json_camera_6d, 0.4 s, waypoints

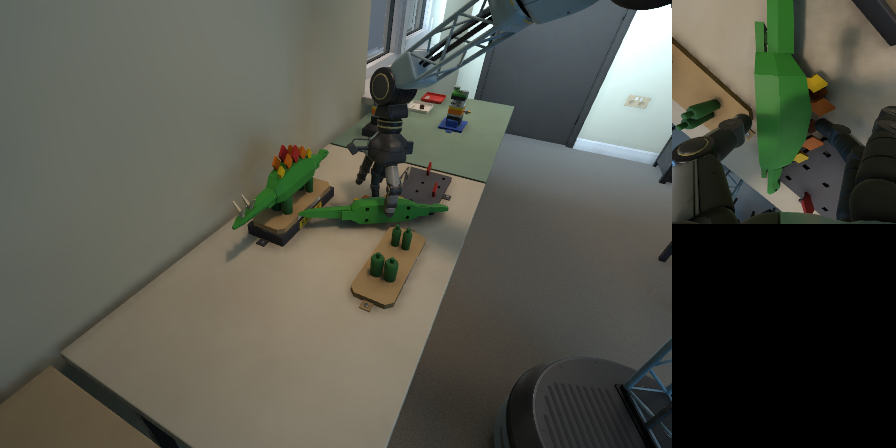R 121 -64 929, -4 90 44, -20 -44 88, 87, tips 0 -56 176, 30 123 159, 0 54 178, -30 125 157. Base. Camera 569, 2 -79 -61
{"arm": {"position": [0.121, -0.064, 0.929], "rotation": [-0.979, 0.055, -0.195, -0.199, -0.436, 0.878], "gripper": 0.087, "thumb": [0.000, -0.056, 0.176], "index": [0.030, 0.123, 0.159], "middle": [0.000, 0.054, 0.178], "ring": [-0.030, 0.125, 0.157]}, "base": [0.000, 0.000, 0.000]}

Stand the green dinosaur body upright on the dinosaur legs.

{"arm": {"position": [0.121, -0.060, 0.930], "rotation": [-0.978, 0.067, -0.195, -0.205, -0.436, 0.876], "gripper": 0.088, "thumb": [0.000, -0.056, 0.176], "index": [0.030, 0.125, 0.156], "middle": [0.000, 0.053, 0.178], "ring": [-0.030, 0.125, 0.157]}, "base": [0.000, 0.000, 0.000]}
